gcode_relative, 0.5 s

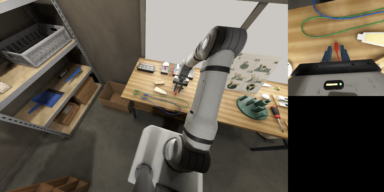R 524 51 39, -35 1 -94, 4 100 0, 26. Base. Camera -10 171 707, 51 16 -85, 30 -95 0

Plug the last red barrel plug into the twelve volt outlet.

G91 G1 X-2.6 Y0.0 Z-13.2
